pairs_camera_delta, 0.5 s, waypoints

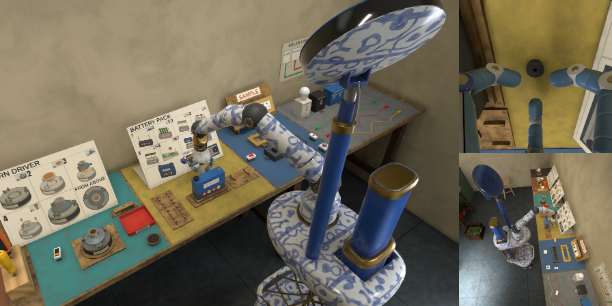R -131 95 1645, -2 78 62, -9 -62 78, 37, tips 0 -27 132, 23 13 133, -23 13 133. Base. Camera 1138, 0 -78 -62

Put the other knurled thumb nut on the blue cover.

position x=-2 y=+17 z=+13 rotation rx=+0.1 ry=+0.0 rz=+0.2 grip=-6 thumb thumb_x=+0 thumb_y=+3 thumb_z=-1 index index_x=-3 index_y=-1 index_z=-2 middle middle_x=+4 middle_y=-3 middle_z=-2 | base forward=+0 left=+0 turn_left=+0.0
